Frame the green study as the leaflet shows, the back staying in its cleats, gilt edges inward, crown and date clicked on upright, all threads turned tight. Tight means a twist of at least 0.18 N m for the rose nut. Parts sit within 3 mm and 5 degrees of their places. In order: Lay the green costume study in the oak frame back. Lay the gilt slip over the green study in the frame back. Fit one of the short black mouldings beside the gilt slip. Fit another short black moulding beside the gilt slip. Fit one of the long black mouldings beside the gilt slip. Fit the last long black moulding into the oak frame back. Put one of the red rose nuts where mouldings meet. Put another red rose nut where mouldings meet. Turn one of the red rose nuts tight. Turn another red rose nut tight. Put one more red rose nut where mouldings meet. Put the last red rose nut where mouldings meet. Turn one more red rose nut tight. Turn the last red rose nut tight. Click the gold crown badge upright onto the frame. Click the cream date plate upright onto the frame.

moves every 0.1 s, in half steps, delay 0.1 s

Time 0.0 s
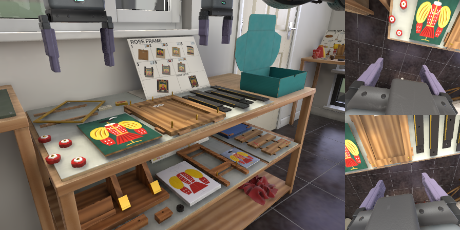C521 R531515442500600500578500563094e617480423 L454521362500600500578500563094e540483341

hold
R506504492500508500500 L506502503500498500500
R512508478500520500500 L514506506500496500500
R523518458500538500500 L530516510500490500500
R533526437500558500500 L542524518500486500500
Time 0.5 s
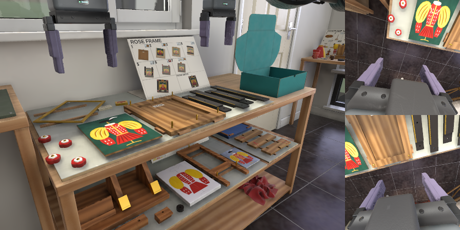C521 R533517437500600500587500549094e621481423 L457522363500600500575500566094e543483340

R542534420500570500500 L553528520500484500500e540498472
R545536411500578500500 L558530522500480500500
R546536410500580500500 L558530522500480500500
R546536410499580501500 L558530525500480500500
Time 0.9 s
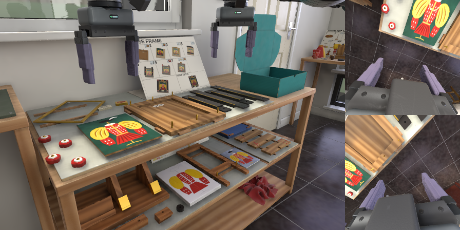C521 R543525418500600501600500494094e631482424 L469529368500600500565500576094e553482334

R546536410497580500500 L558530525500480500500
R545536409499580499500 L558530522501480499500
R546536410500580500500 L556530523501482499500
R546536413500580500500 L558530525500482500500
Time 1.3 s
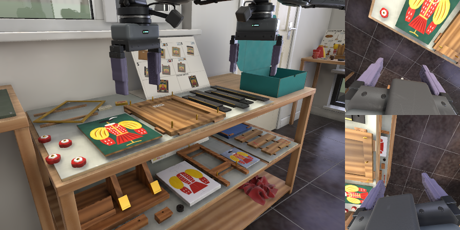C521 R553533398500600500578500437094e636483425 L482535373500600500553500585094e560481328

R546536410500582500500 L559530523500480500500
R545536409500582500500 L558530522500480500500
R545536411500580500500 L556530523500480500500
R546536410497580500500 L558530525500482500500
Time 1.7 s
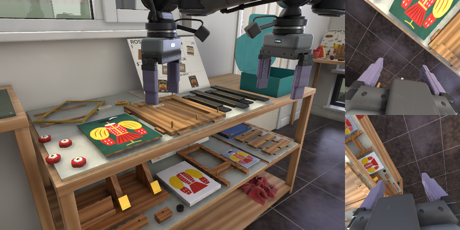C521 R563541378500600501526501404094e635483420 L495542379500600499539501592094e564479322

R542536417497574500500e504498427 L553532520503484500500
R538536427500566500500e511496417 L548532518503484500500
R526530447500548500500e519492425 L534528515500488500500
R515524472500526500500e522490442 L518522510500494500500
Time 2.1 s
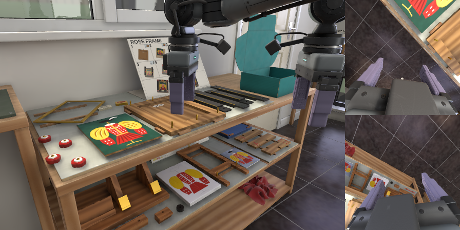C521 R571549362500600500478500403094e638482403 L505549382500600500528500596094e566478319

R503514489500510500500e515492466 L506514506
R503506497
R500502500500500500500 L500500500500500500500
R500500500
